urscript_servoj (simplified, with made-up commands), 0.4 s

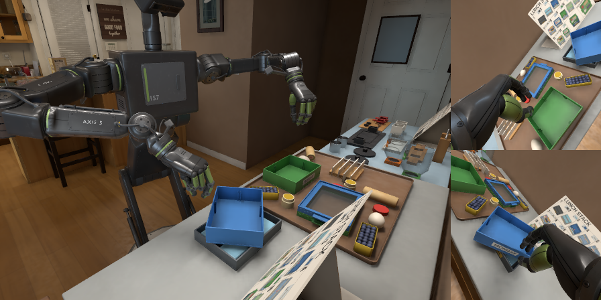R joints 80 51 -96 118 48 -42 45, 470 -92 141, 11 11 -99, 76 63 16, 15, tips 15 32 125, 24 61 126, 6 62 125, -10 41 66, -21 39 59. L joints -33 93 40 120 83 -59 21, 427 360 250, 0 -1 -100, -97 24 0, 16, tips 15 -31 124, 24 -62 126, 6 -63 125, -10 -40 66, -21 -39 60. Torso joints 450. Base. Camera 964 -377 512, -73 55 -40, 60 80 0
right: servoj([1.3973, 0.8868, -1.6781, 2.0582, 0.8296, -0.7411, 0.7796])
right: rq_move(216)
right: set_thumb([0.015, 0.032, 0.125])
right: set_index([0.024, 0.061, 0.126])
right: set_middle([0.006, 0.062, 0.125])
right: set_ring([-0.010, 0.041, 0.066])
right: set_little([-0.021, 0.039, 0.059])
left: servoj([-0.5838, 1.6156, 0.6935, 2.0877, 1.4517, -1.0283, 0.3627])
left: rq_move(212)
left: set_thumb([0.015, -0.031, 0.124])
left: set_index([0.024, -0.062, 0.126])
left: set_middle([0.006, -0.063, 0.125])
left: set_ring([-0.010, -0.040, 0.066])
left: set_little([-0.021, -0.039, 0.060])
set_torso([0.450])
set_base([0.000, 0.000, 0.0000])

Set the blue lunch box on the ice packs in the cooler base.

right: servoj([1.3796, 0.7854, -1.7069, 1.9934, 0.7881, -0.6595, 0.7513])
right: rq_move(215)
right: set_thumb([0.015, 0.031, 0.125])
right: set_index([0.024, 0.062, 0.126])
right: set_middle([0.006, 0.062, 0.126])
right: set_little([-0.022, 0.039, 0.060])
left: servoj([-0.6864, 1.8043, 0.6364, 2.0617, 1.3102, -0.9817, 0.7674])
left: rq_move(211)
left: set_index([0.024, -0.063, 0.125])
left: set_middle([0.005, -0.063, 0.125])
set_base([0.000, 0.000, 0.0003])
